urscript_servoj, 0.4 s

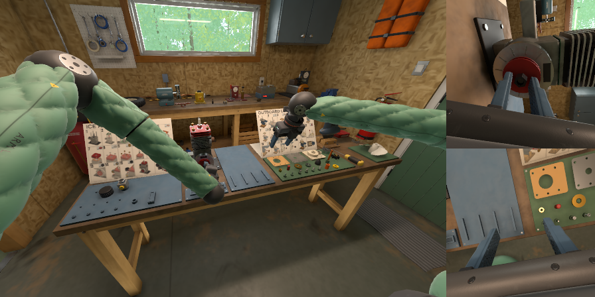R joints 122 77 -112 124 -94 80 -133, 663 -438 193, 35 0 -94, -1 -100 0, 70. L joints 115 0 -138 117 21 -91 -147, 755 -98 61, 99 -1 -14, 13 -35 93, 27. Torso joints 526. Base. Camera 148 -30 520, 83 -22 -50, -26 -97 0
servoj([2.1320, 1.3491, -1.9591, 2.1623, -1.6466, 1.3883, -2.3249]) # right
rq_move(93) # right
servoj([2.0027, 0.0012, -2.4046, 2.0383, 0.3631, -1.5932, -2.5664]) # left
rq_move(192) # left
set_torso([0.526])
set_base([0.000, 0.000, 0.0000])

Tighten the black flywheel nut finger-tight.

servoj([2.1321, 1.3467, -1.9589, 2.1622, -1.6465, 1.3891, -2.3230]) # right
servoj([1.9059, 0.1026, -2.3042, 2.0398, 0.2723, -1.6309, -2.2978]) # left
rq_move(195) # left
set_base([0.000, 0.000, 0.0003])
